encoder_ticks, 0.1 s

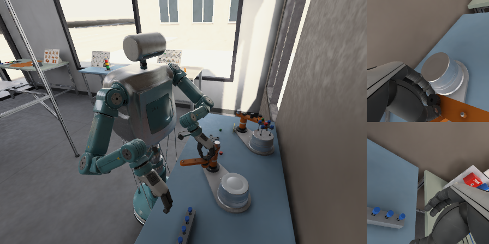R joints 14 41 6 119 32 -92 24, 450 -394 253, 0 0 -100, 98 -20 0, 59, tips 15 10 124, 21 84 125, 4 84 126. L joints 58 4 -76 96 17 -101 83, 450 -40 197, 0 1 -100, -99 -13 0, 16, tips 16 -31 124, 21 -64 125, 4 -59 125. Torso joints 399. Base. Camera 761 -677 852, -49 70 -53, 83 56 -3
2206,2517,2117,3408,2417,1002,2322,59,15,10,124,21,84,125,4,84,126,2708,2089,1180,3143,2240,895,2994,16,16,-31,124,21,-64,125,4,-59,125,399,0,0,2048

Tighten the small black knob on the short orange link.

2206,2517,2117,3406,2418,1003,2322,59,15,9,124,21,83,125,4,84,126,2726,2175,1176,3198,2324,1071,2793,0,17,-54,116,20,-48,120,4,-51,122,399,0,0,2048
